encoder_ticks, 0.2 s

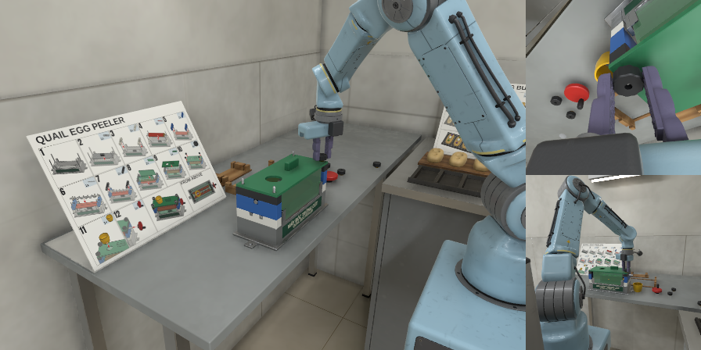R joints -26 30 -53 112 14 61 149, 494 -106 152, 0 0 -100, 48 88 0, 25. Torso joints 585. Base. Camera 109 755 474, 52 -77 -38, -83 -56 0
1758,2395,1446,3324,2209,2743,3744,25,585,0,0,2048

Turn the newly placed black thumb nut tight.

1758,2396,1446,3324,2211,2741,3744,36,585,0,0,2048
